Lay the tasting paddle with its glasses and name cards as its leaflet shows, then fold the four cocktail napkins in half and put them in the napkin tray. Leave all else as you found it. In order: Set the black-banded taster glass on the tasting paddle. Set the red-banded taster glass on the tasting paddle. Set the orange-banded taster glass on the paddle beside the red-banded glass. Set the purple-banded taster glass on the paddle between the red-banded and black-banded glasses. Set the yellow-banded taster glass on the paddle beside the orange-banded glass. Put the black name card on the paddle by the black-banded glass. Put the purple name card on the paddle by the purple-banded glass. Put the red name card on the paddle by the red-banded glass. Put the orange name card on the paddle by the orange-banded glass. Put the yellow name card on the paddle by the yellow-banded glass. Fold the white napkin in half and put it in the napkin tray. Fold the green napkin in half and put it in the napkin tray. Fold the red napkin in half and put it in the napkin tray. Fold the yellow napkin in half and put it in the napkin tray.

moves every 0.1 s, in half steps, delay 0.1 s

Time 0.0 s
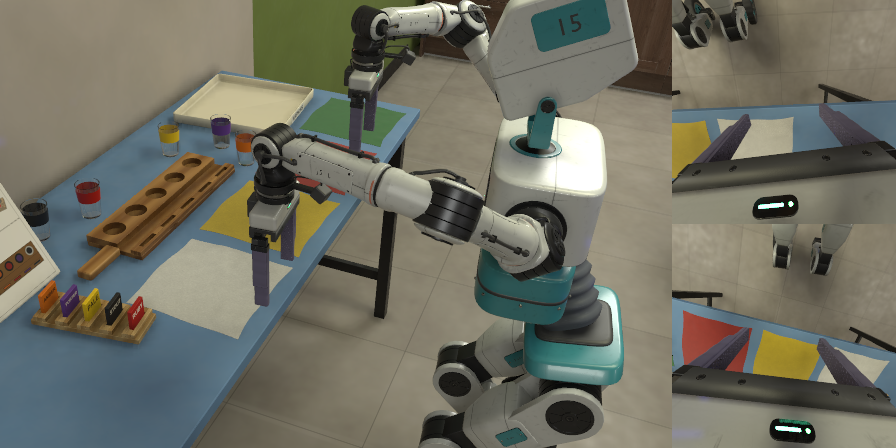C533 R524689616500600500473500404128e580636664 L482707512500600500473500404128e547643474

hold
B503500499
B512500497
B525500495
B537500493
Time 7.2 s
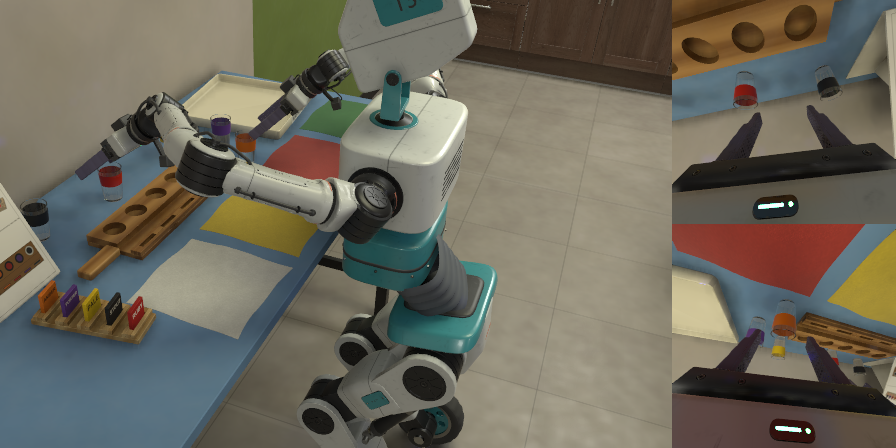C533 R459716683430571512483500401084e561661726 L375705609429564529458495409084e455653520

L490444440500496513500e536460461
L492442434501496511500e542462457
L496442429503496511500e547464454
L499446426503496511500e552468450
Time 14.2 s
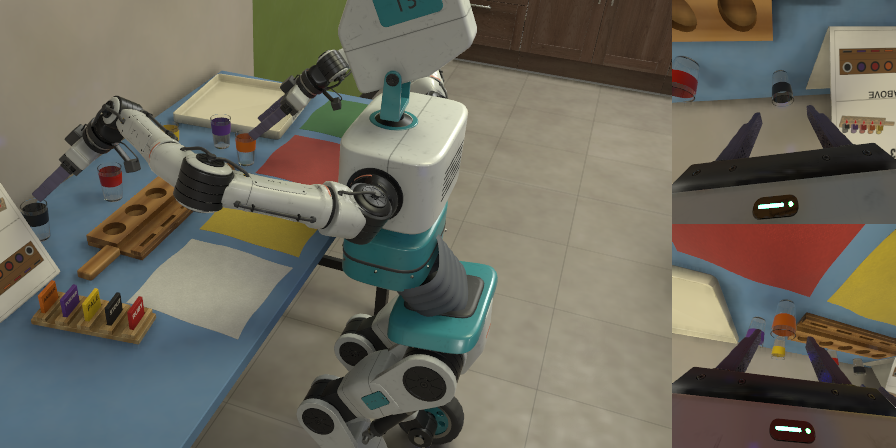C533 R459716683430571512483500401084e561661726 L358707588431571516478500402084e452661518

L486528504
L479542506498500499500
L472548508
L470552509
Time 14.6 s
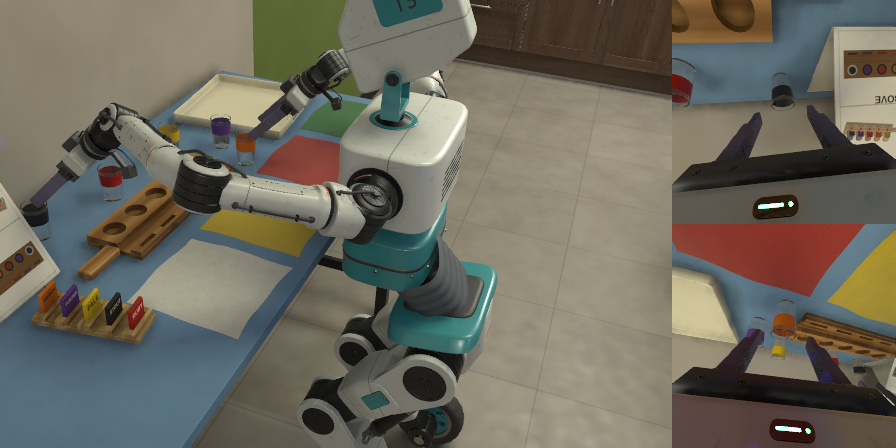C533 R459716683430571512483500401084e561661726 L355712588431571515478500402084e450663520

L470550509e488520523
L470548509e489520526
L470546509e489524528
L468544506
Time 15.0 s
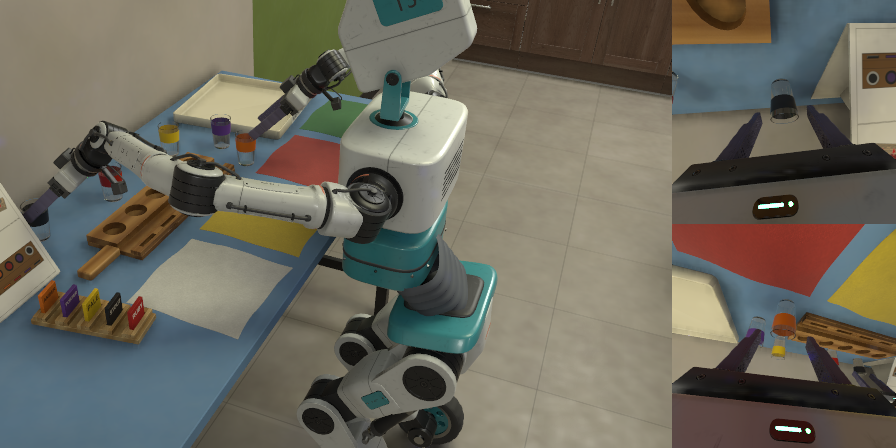C533 R460716683430571512483500401084e561661726 L348724590431571515478500402084e446670528

L470538507
L475532505
L482522505
L491512501
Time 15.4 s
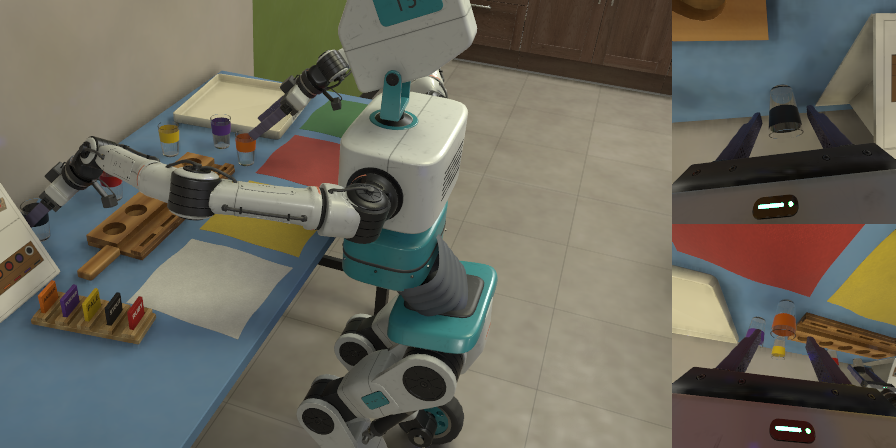C533 R459716683430571512483500401084e561661726 L343732592431571515478500402084e445674532

hold
hold
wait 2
L498500499500500500460
L498500499500500500460
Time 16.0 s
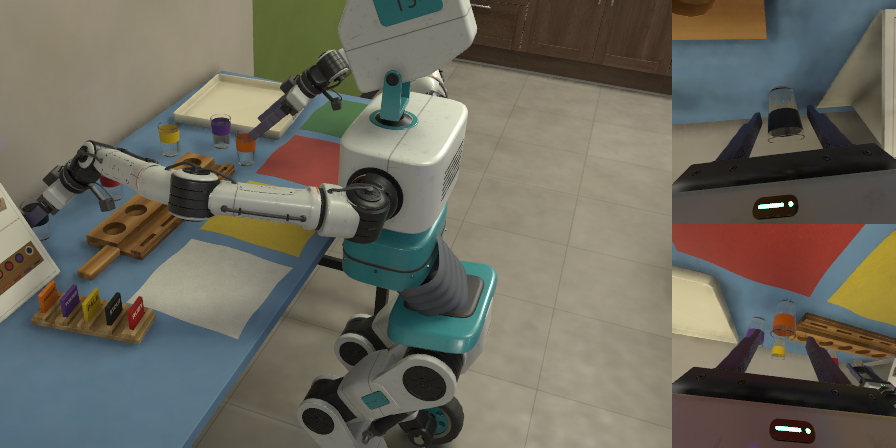C533 R459716683430571512483500401084e561661726 L341733592431571515478500402084e444675533

L500500500500500500460
L502500501500500500460
L500500500500500500460
L500500500500500500490
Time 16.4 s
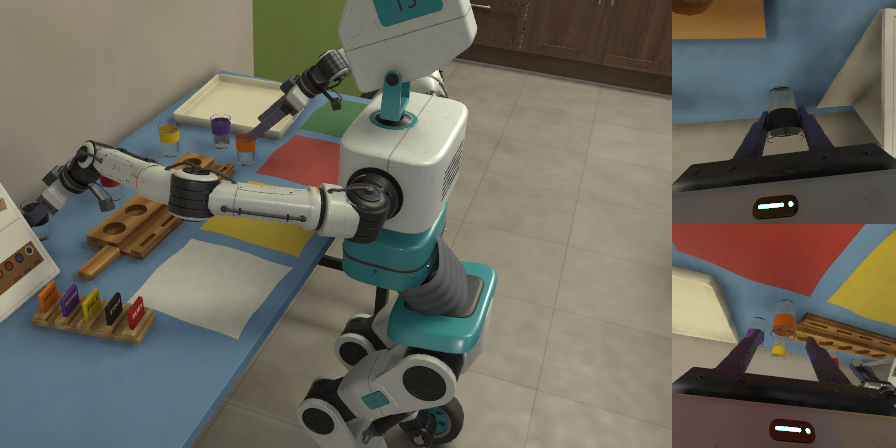C533 R459716683430571512483500401084e561661726 L341733592431571515478500402053e444675533

L500500500500500500490
L500500500500500500490
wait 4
L506476500
L513450500
L522430503
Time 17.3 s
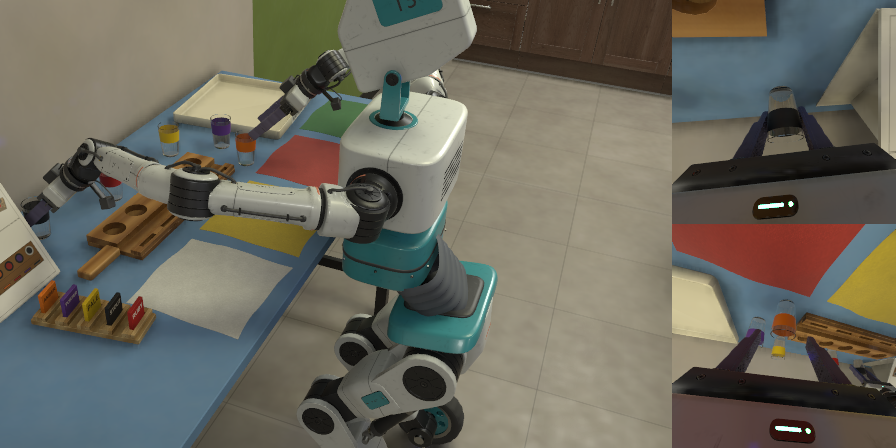C533 R459716683430571512483500401084e561661726 L343728592431571515478500402053e445673532

L529430507e514458483
L535442514500504500500e514460482
L545456523500510500500
L553466536500514500500
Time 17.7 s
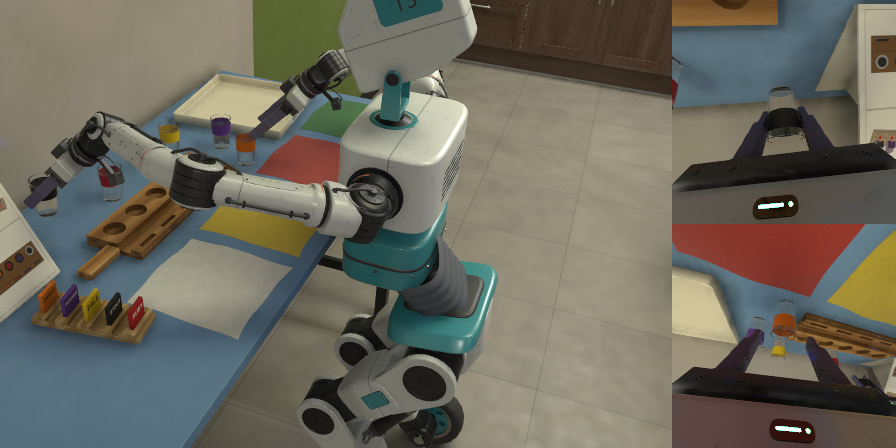C533 R459716683430571512483500401084e561661726 L351716595431571518475500403053e448665528

L562468550500516500500
L567474560500516500500
L567480566500516500500e506478506
L563490565501516498500e504480512
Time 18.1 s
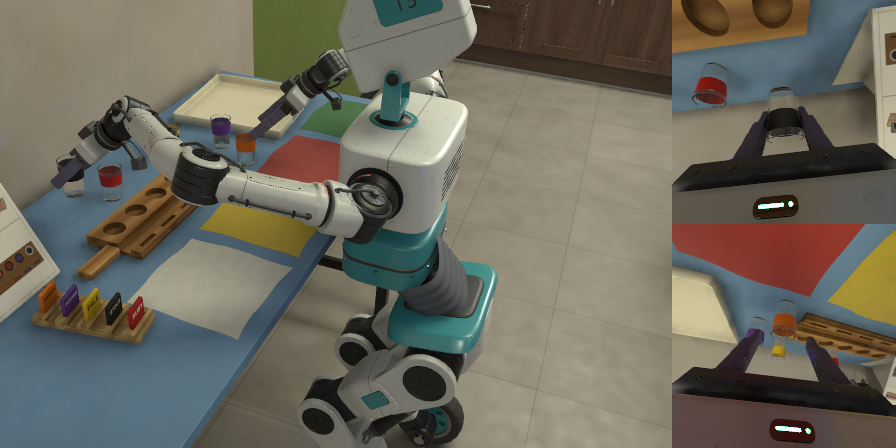C533 R459716683430571512483500401084e561661726 L364710607433570526464499407053e449661526

L561494564501516498500
L557498565500514500500
L556500567500512500500
L557502569501514498500
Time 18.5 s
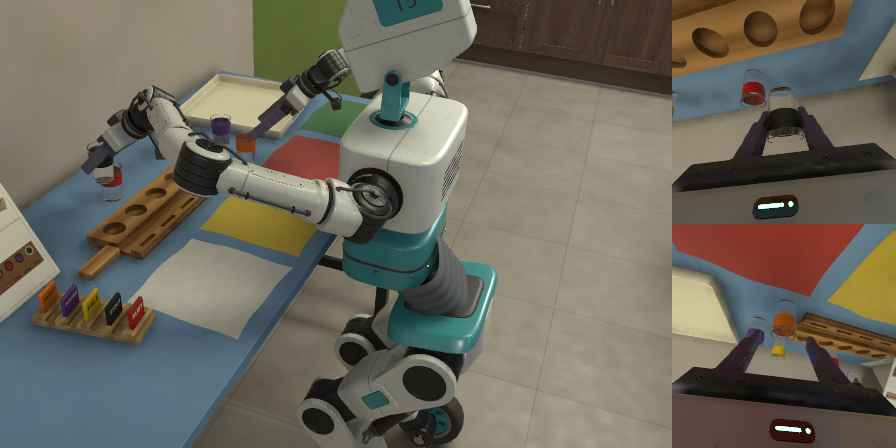C533 R459716683430571512483500401084e561661726 L377709621437570532454500411053e449659531

L555502569500514500500e500490534
L555502571500514500500e502486539
L554502573500514500500
L554504573500512500500
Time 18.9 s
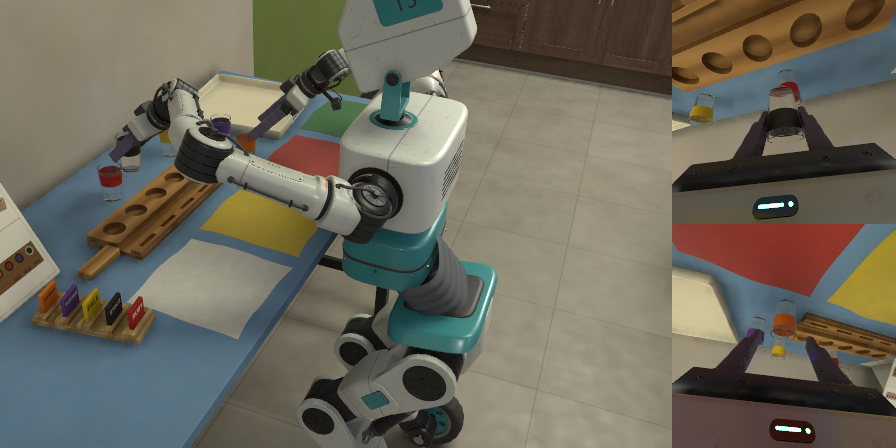C533 R459716683430571512483500401084e561661726 L389710637441571539445500416053e449657539

L552504572500512500500
L550504571500514500500e504496546
L548506571502514501500e504498546
L547506568502514501500e504502546
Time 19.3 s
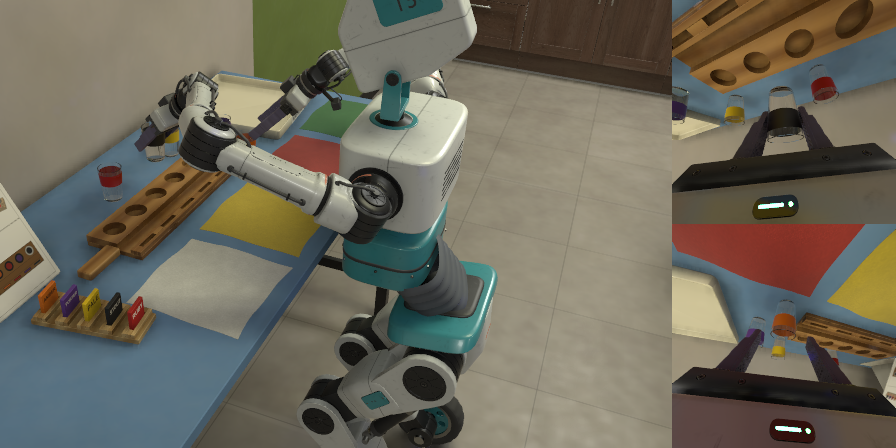C533 R459716683430571512483500401084e561661726 L400711653444570544437500422053e450657549

L546510564501512498500e504506546
L543510561500512500500e507504544
L538514557500510500500
L532530550500506500500
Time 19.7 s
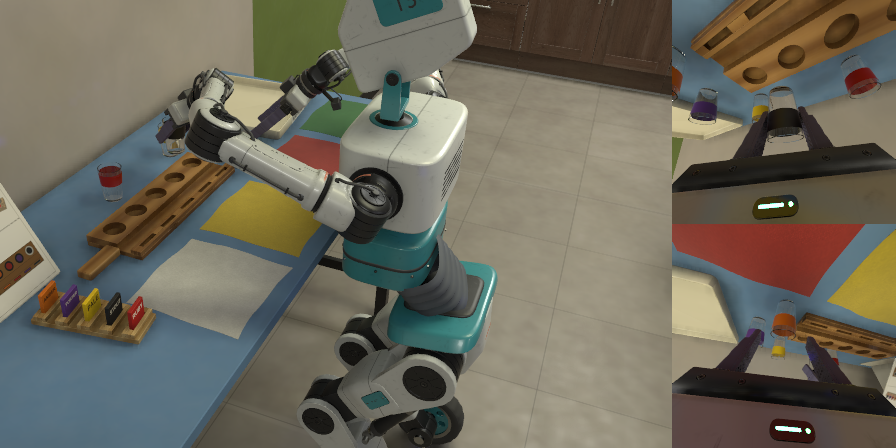C533 R459716683430571512483500401084e561661726 L409713664448571548432500427053e451657556

L526544542
L521544532
L514534521
L507518511
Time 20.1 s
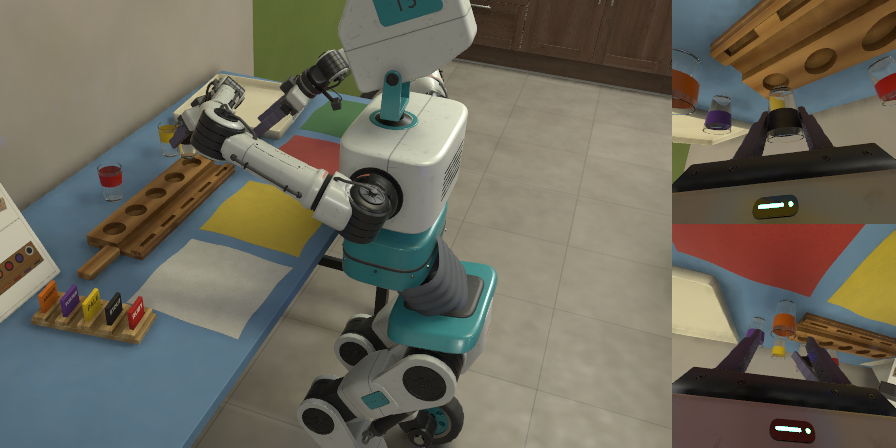C533 R459716683430571512483500401084e561661726 L414722673449571549430500428053e452662565

hold
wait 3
L500500500
L500504500
L500508500
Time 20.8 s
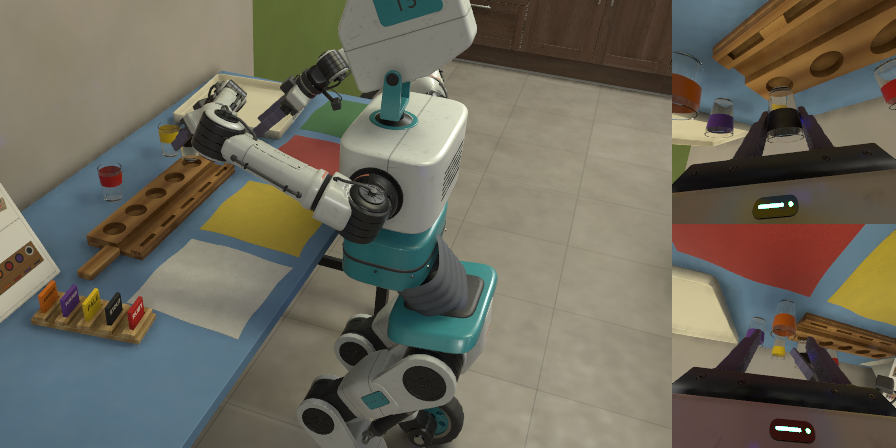C533 R459716683430571512483500401084e561661726 L414723674449571549430500428053e452663567

L500512500
L500512500
L501512498
L503512499e502496501
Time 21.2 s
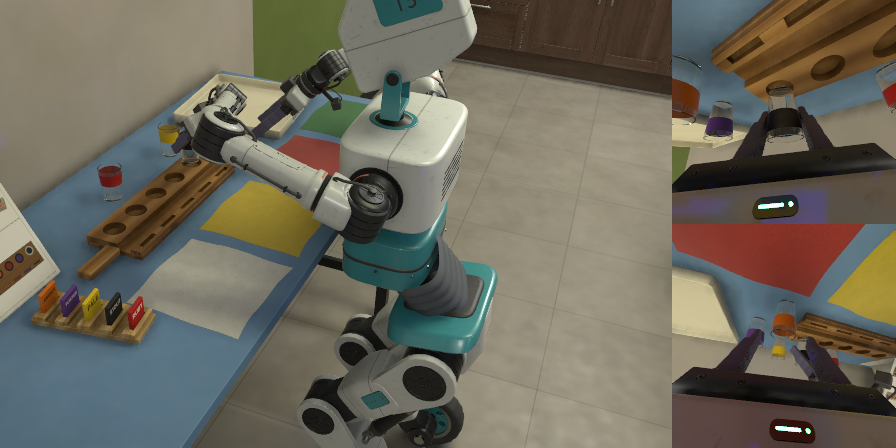C533 R459716683430571512483500401084e561661726 L414726674449571549430500428053e451664567

L500510500e502498501
L500510500
L500512500
L500512500
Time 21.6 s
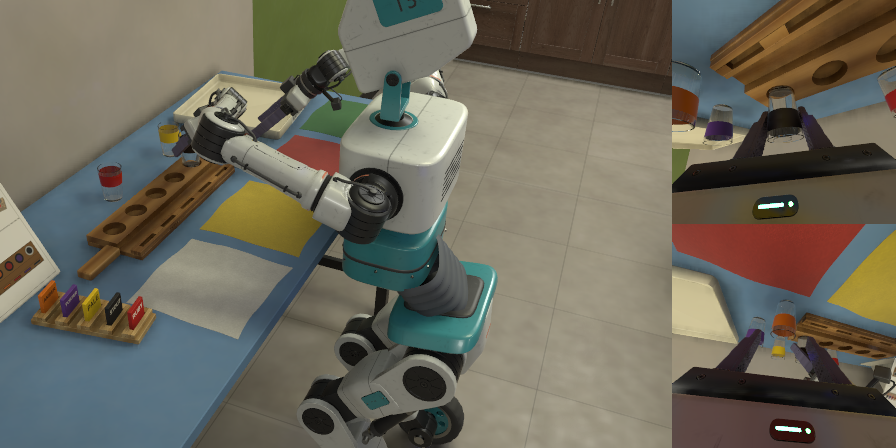C533 R459716683430571512483500401084e561661726 L414728674449571549430500428053e451665567

L500510500
L500510500
hold
hold
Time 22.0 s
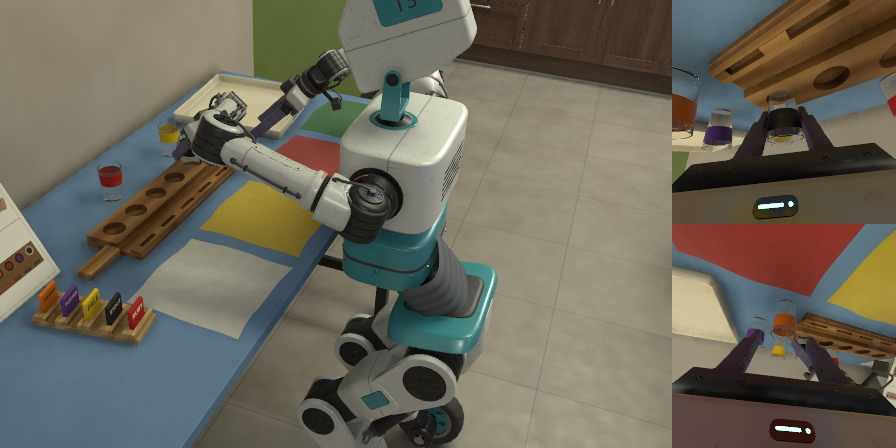C533 R459716683430571512483500401084e561661726 L414730674449571549430500428053e451666567

L503504499500500500525
hold
hold
L500504500
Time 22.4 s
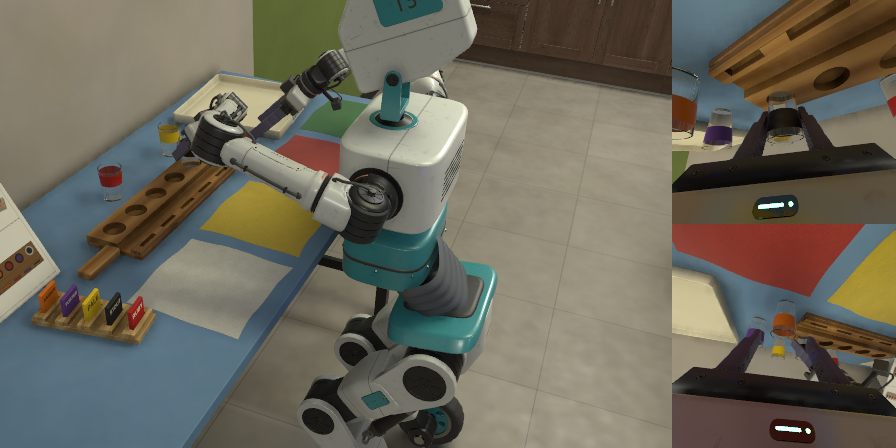C533 R459716683430571512483500401084e561661726 L415731674449570549430500428063e451666567

hold
hold
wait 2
L510476495
L520450490
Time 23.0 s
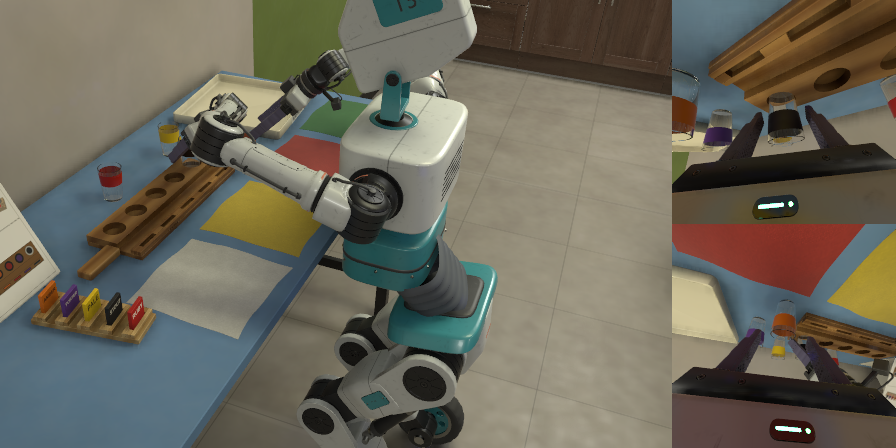C533 R459716683430571512483500401084e561661726 L415731673449571549430500428078e451665567

L524432485e507460479
L520432479500500500506e508456475
L506444470501496498500e507464473
L489460463501490498500
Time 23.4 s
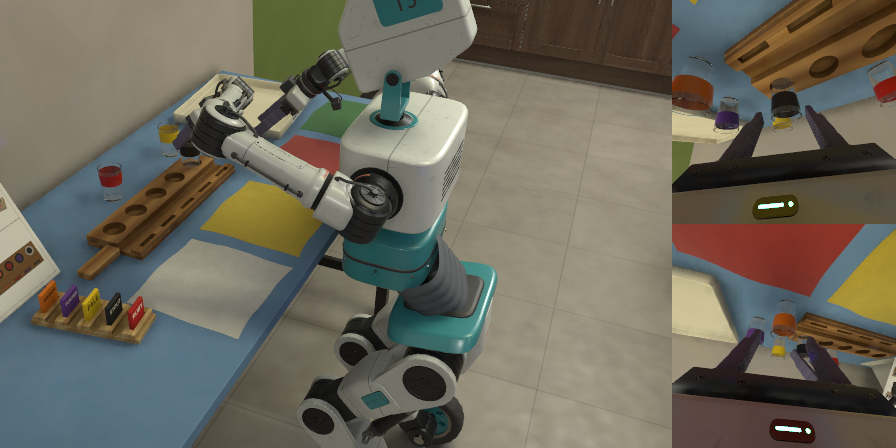C533 R459716683430571512483500401084e561661726 L419716670449570549431500428078e453656561

L469474448500486500500
L455480433500484500500
L446486427498484499500e493492449
L443494431498484499500e496494454
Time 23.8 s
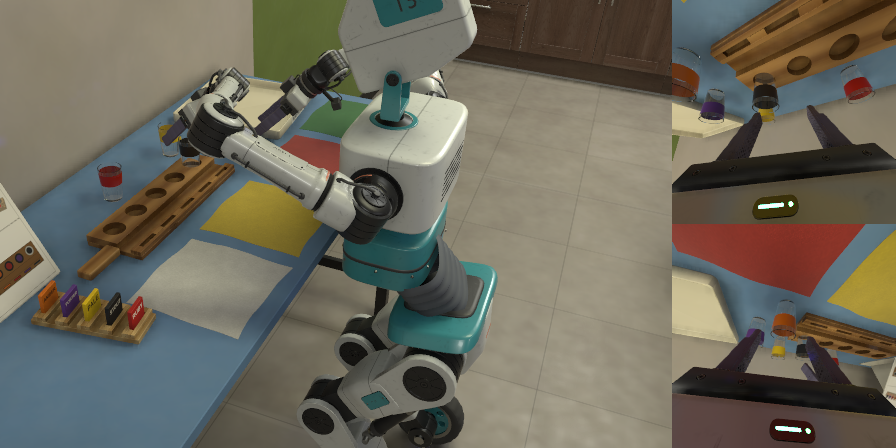C533 R459716683430571512483500401084e561661726 L413711659445570545437501422084e452655554

L443500435500486500500e495500458
L444504440500488500500e494506460
L441506443500488500500e494508467
L440510446500488500500
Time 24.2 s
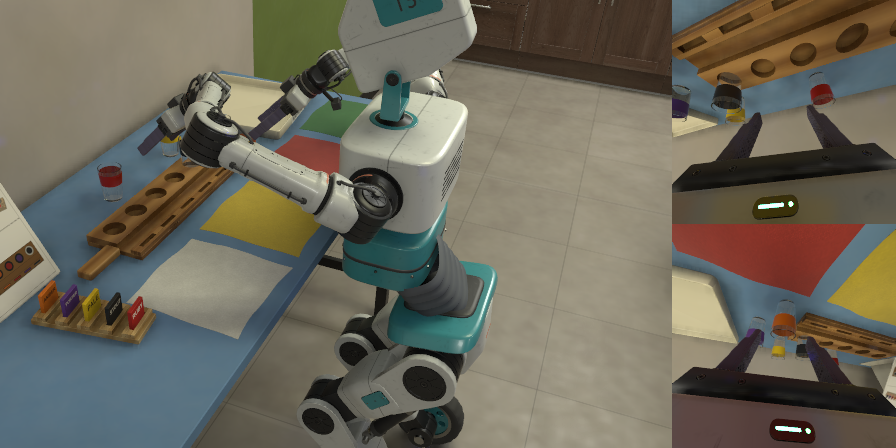C533 R459716683430571512483500401084e561661726 L401710645441570539446501416084e451654545

L440514453500490500500
L442516458498490499500
L454514468500492500500
L466512476499494502500
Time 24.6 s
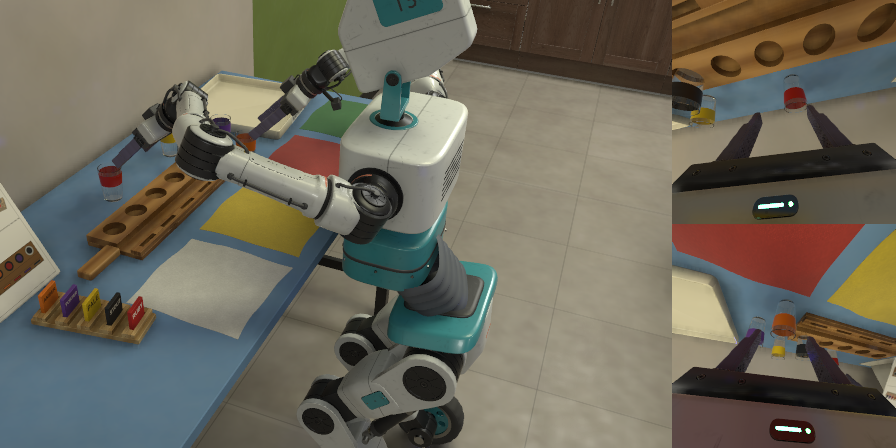C533 R459716683430571512483500401084e561661726 L388713634438571534453501412084e449658539

L482508486
hold
L500500500500500500500
hold
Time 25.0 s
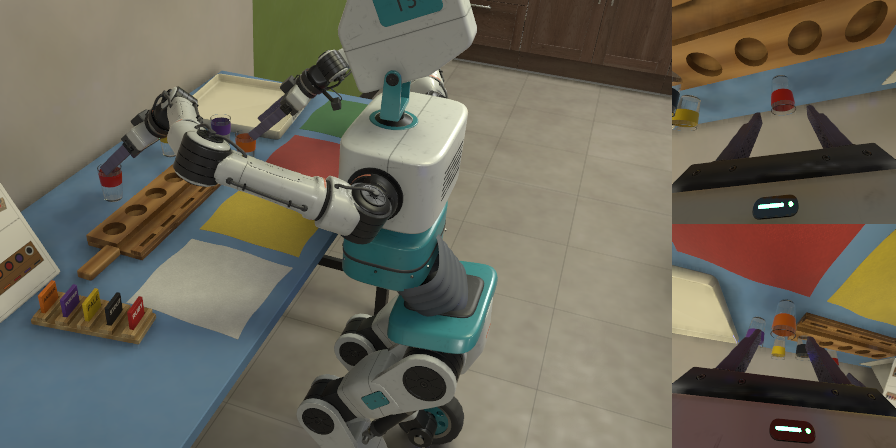C533 R459716683430571512483500401084e561661726 L383715631437570532455500411084e448659538

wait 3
L494510504
L487524508
L482536511e494514517
L477542511e493518521
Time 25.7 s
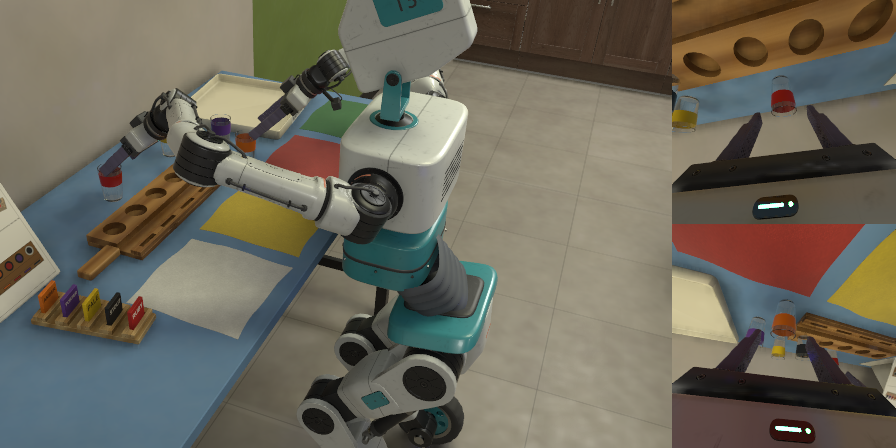C533 R459716683430571512483500401084e561661726 L381718632437571532455500411084e448662540

L475544513e493524523
L472542514e492526525
L472538514
L475534513
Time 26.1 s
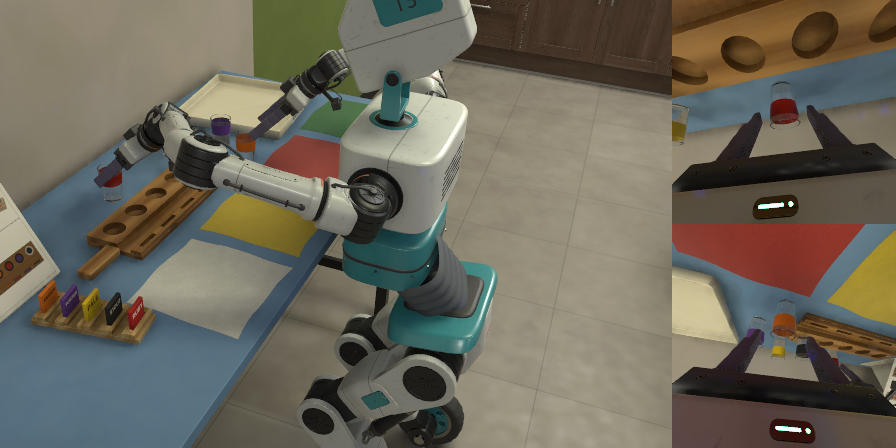C533 R459716683430571512483500401084e561661726 L376727635437571532455500411084e446667546

L480528510
L485518508
L492508504
L497504501
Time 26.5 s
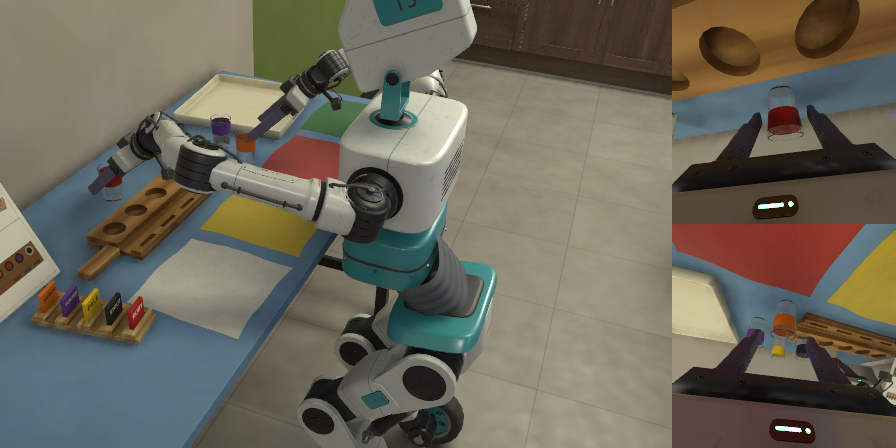C533 R459716683430571512483500401084e561661726 L372733637437571532455500411084e445670548

hold
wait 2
L500498500500500500460
L500498500500500500460
L500500500500500500460
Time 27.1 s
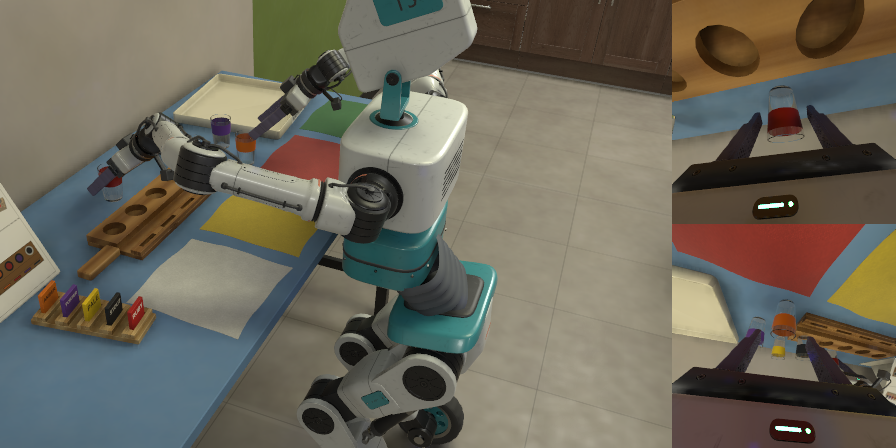C533 R459716683430571512483500401084e561661726 L372733637437571532455500411084e445671549

L500500500500500500460
L500500500500500500460
L500500500500500500490
L500500500500500500490
L500500500500500500490
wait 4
L503482499
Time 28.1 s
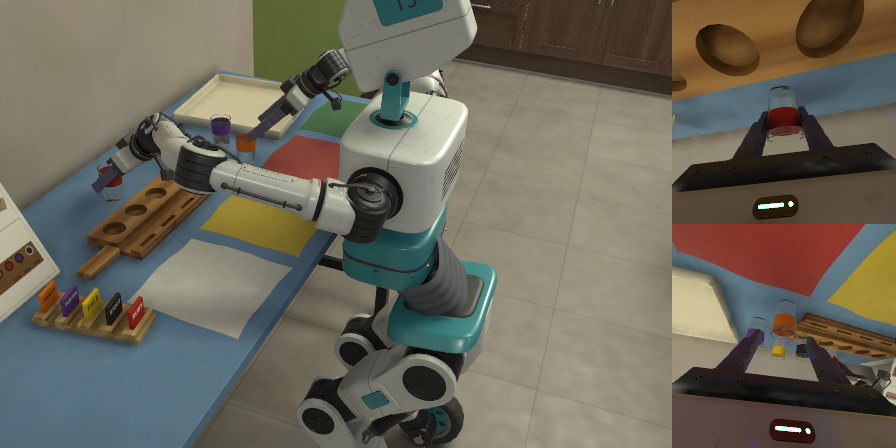C533 R459716683430571512483500401084e561661726 L372733637437571532455500411054e445671549

L504464499
L509450499
L514450496e507470492
L523458495e508470488
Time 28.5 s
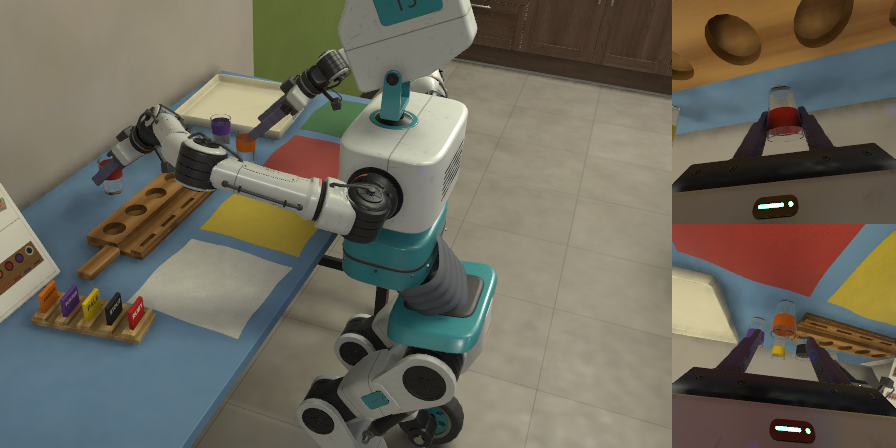C533 R459716683430571512483500401084e561661726 L373727637437571532455500411054e446668548

L533472494e508474484
L547480492
L558486492
L559494492
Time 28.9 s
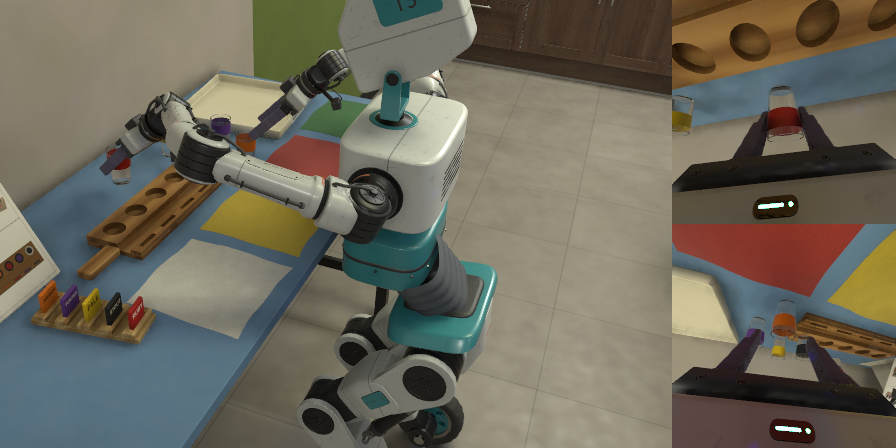C533 R459716683430571512483500401084e561661726 L380720636437570532455500411054e448662544

L555504493
L551512493e504488487
L546516494e505488491
L537516495
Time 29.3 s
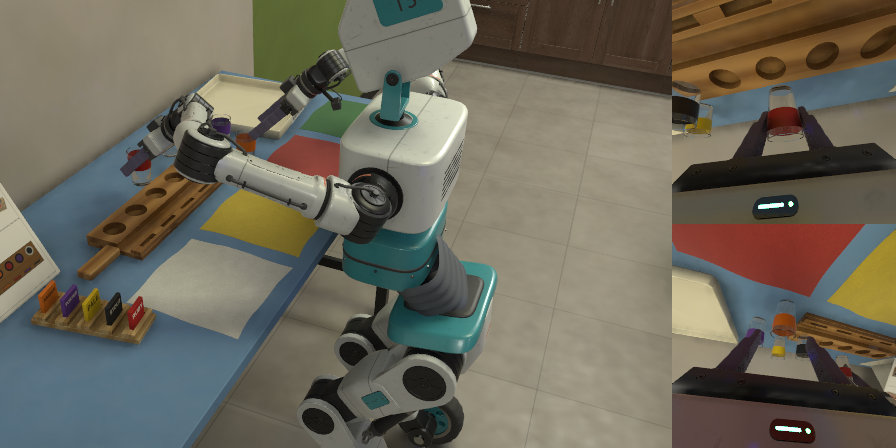C533 R459716683430571512483500401084e561661726 L392720634437570532455500411054e449659540

L527514496
L513510498
hold
hold
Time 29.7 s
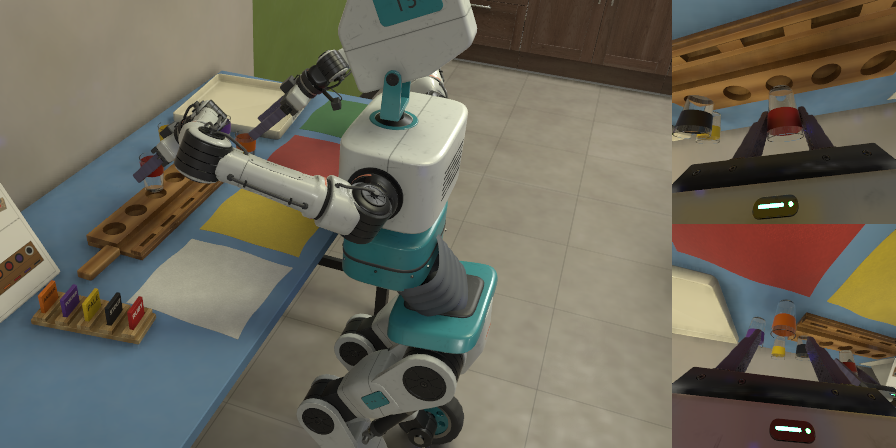C533 R459716683430571512483500401084e561661726 L398723633437570532455500411054e449658539

hold
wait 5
L500502500
L500506500
L500510500
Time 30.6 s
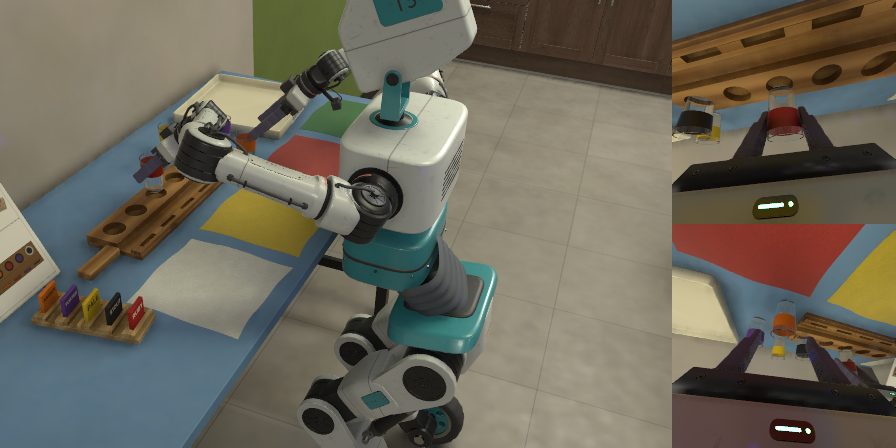C533 R459716683430571512483500401084e561661726 L398723633437571532455500411054e449659539

L502512501
L503512499
L501510498
L498510499
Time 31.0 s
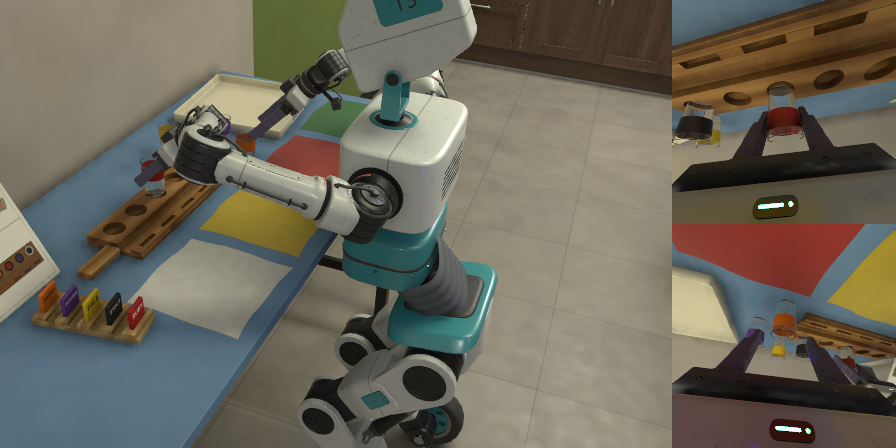C533 R459716683430571512483500401084e561661726 L398726633437571532455500411054e448660539

L500512500
L500512500
L500510500
L500510500
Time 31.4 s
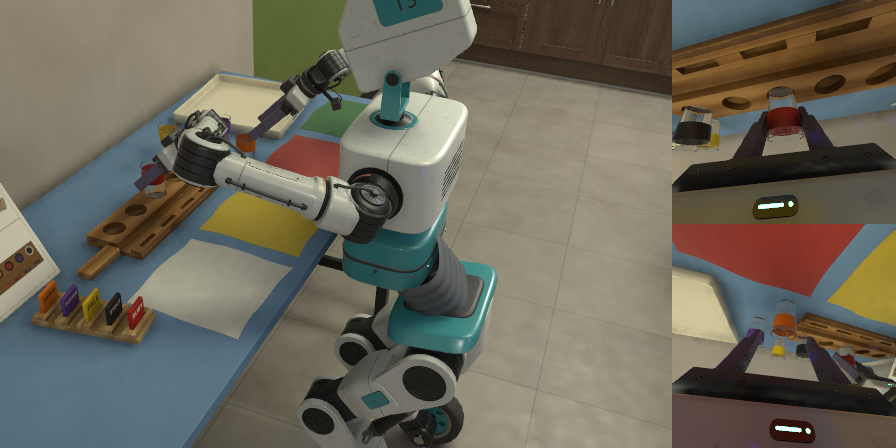C533 R459716683430571512483500401084e561661726 L398729633437571532455500411054e448661539

L500510500
L502508501
hold
hold
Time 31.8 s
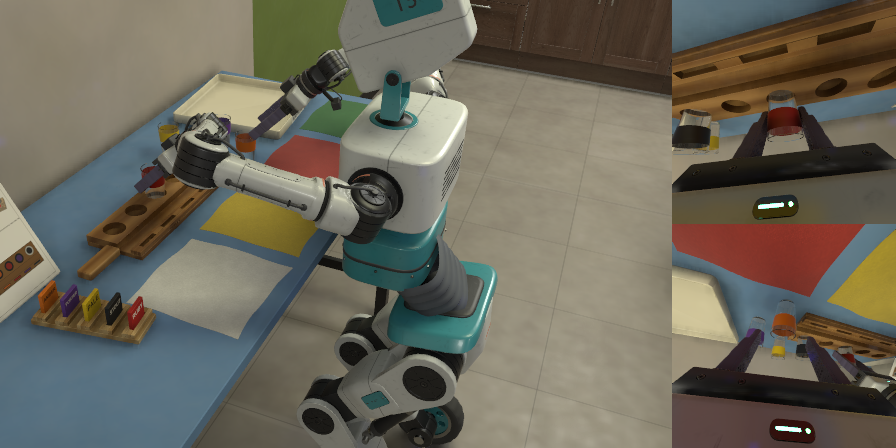C533 R459716683430571512483500401084e561661726 L398730633436570532455500411054e447662539

L500504500499502497522
hold
hold
hold
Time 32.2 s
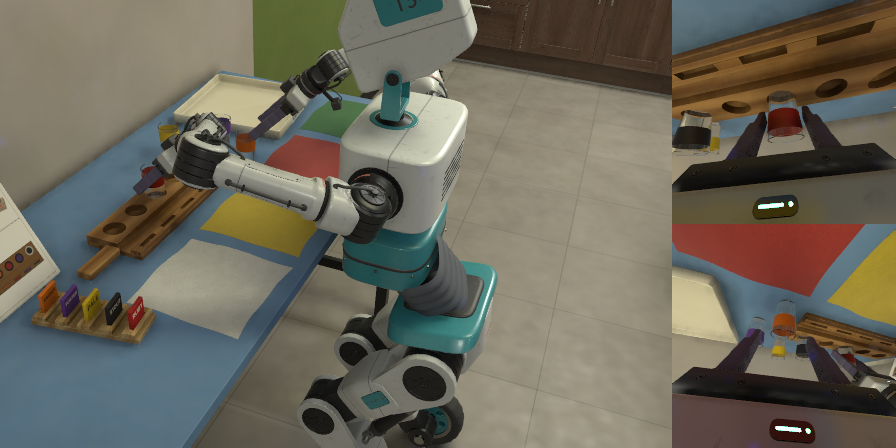C533 R459716683430571512483500401084e561661726 L398731633438571532454500411076e447662539

hold
hold
L500500500
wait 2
R498502499 L509474497
R496506501 L519448494e512468489
R496508501 L525428489499498502500e518458485
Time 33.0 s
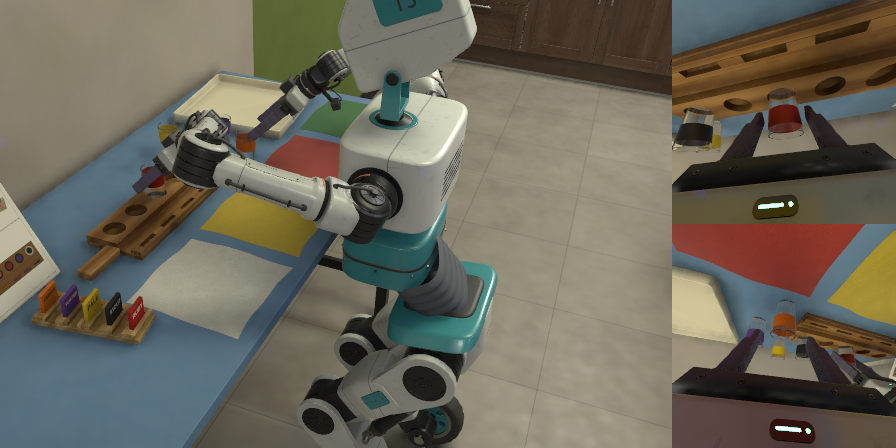C533 R459716683430571512483500401084e561661726 L400725633437571532454500411076e449659538

R495510503 L528426486e520460479
R493510502 L527438482499504497500e518468472
R491510501 L525456475497508495500
R491510501 L521472461494516492500
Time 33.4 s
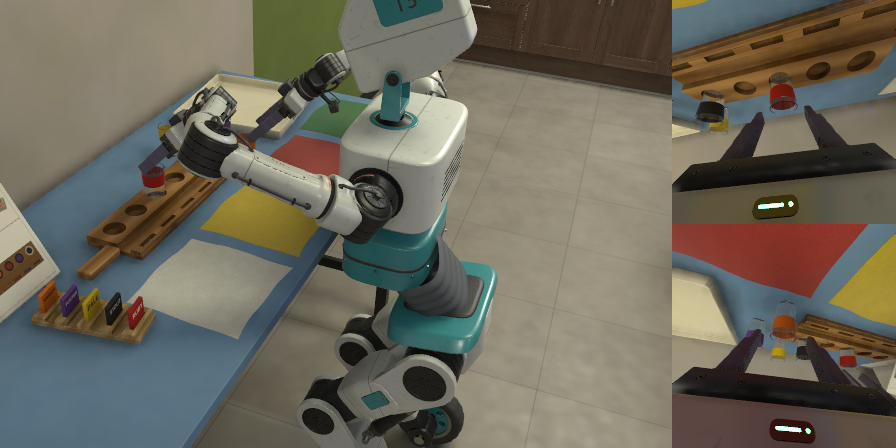C533 R458718683430571512483500401084e559661726 L406712628439572533452500412076e452652532

R493512502 L516480444491522489500
R494510500 L512484426489524488500
R494510500 L509488415487524487500
R493510502 L505492407488524486500
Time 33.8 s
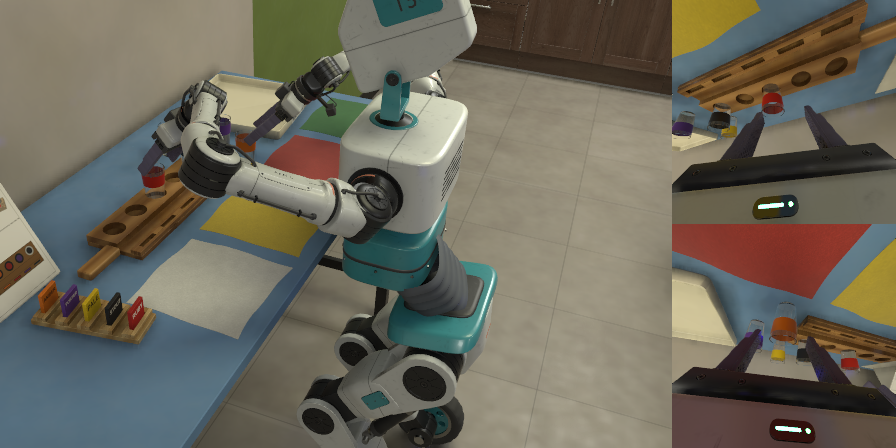C533 R456720684430571512483500401084e558662726 L409708616449578537439498420076e454654519

R493510502 L502494404490524486500e527526418
R493510502 L502498406490526486500e527526431
R493510502 L502500412487526487460e524524447
R491510501 L500502418486524491460e519520460
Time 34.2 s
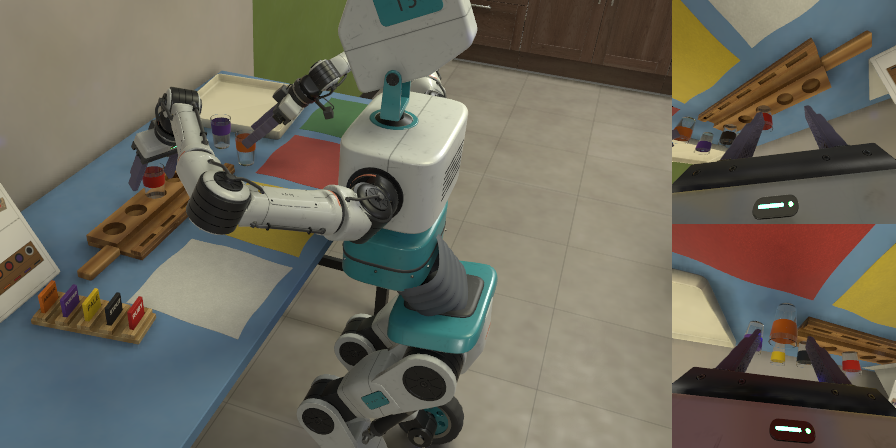C533 R454723684430571512483500401084e556662726 L410707593467586539424500435076e461661499

R491510501 L498502422485524495460
R493510502 L500504422485524495500
R493510502 L500504422483524494473
R493510502 L498504423483524494500
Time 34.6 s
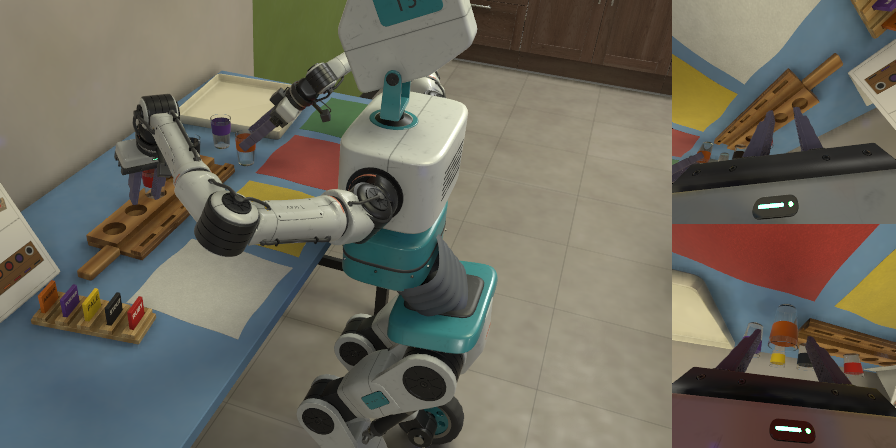C533 R453725684430571512483500401084e554663726 L410707576477591534413497451028e465665492

R493510502 L498504423485526495500
R491510501 L498506423485526495500
R491510501 L498506423484524497500e510502489
R493510502 L497506425482524496500e509500490
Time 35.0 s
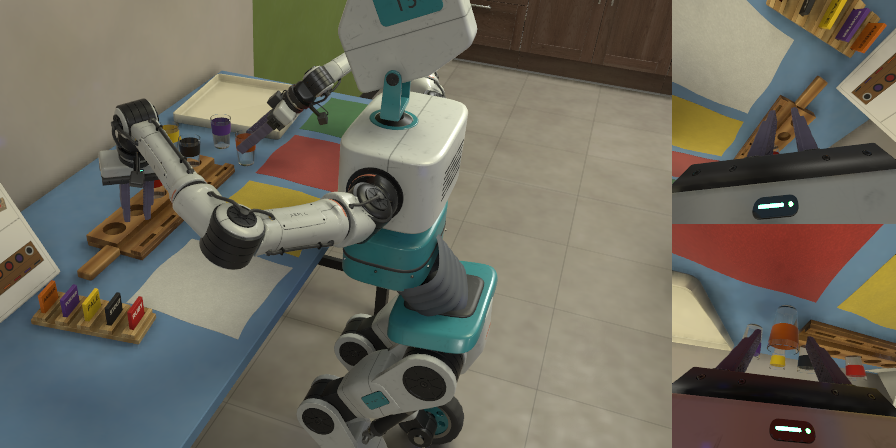C533 R451727685430571512483500401084e553663726 L409708561485595528406495467028e467667489

R493510502 L497504425482524496500e506500494
R491510501 L495506427485524495500e504502495
R491510501 L494508429485524495500
R493508502 L494508429485526495500
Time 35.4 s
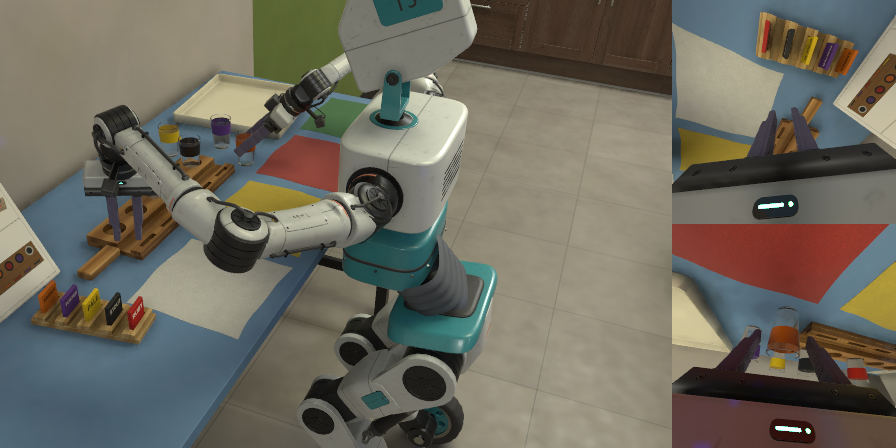C533 R449729685430571512483500401084e551664726 L408709545493598520401496485028e468667487

R493508502 L493508430484526497500
R492510499 L494508435484524497500
R492510499 L493510437482524496500
R491508501 L492516442484524497500
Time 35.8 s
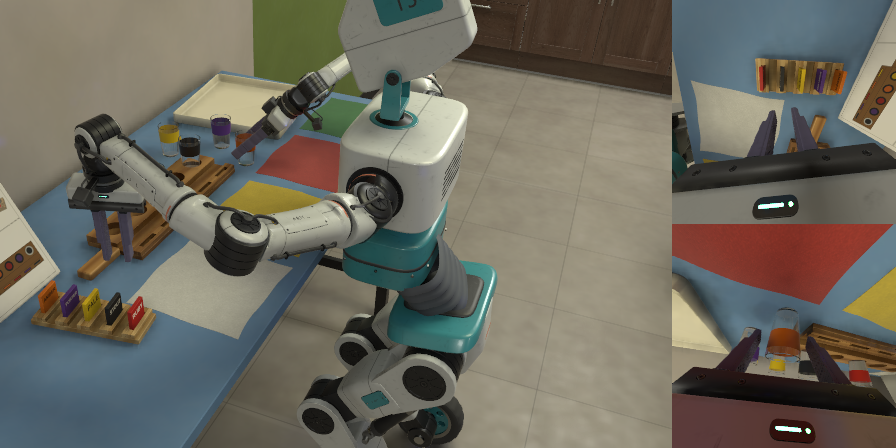C533 R447732685430571512483500401084e549664725 L407712528499600508400499507028e468669487

R493508502 L491522451488522498500
R496506501 L494524462491518501500
R497504501 L494522475495512503500
R497502501 L496512488497506501500
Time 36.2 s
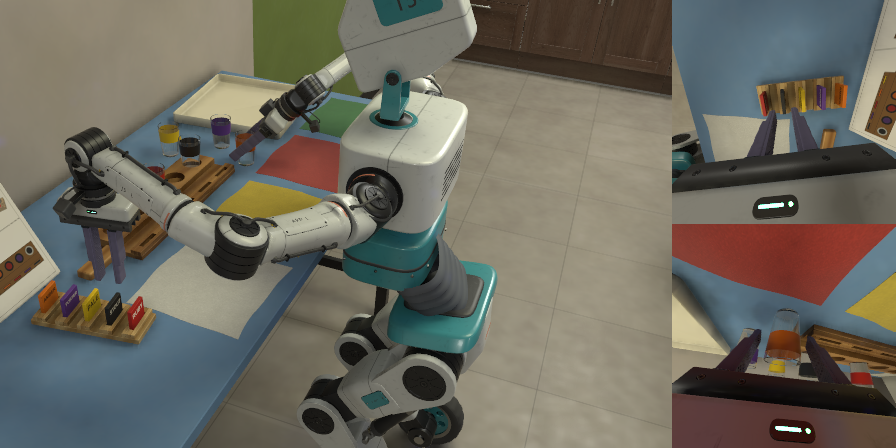C533 R446733685430571512483500401084e548665725 L405716520500600501402500521028e469671486

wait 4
L500500500
hold
hold
R500500500502500501460
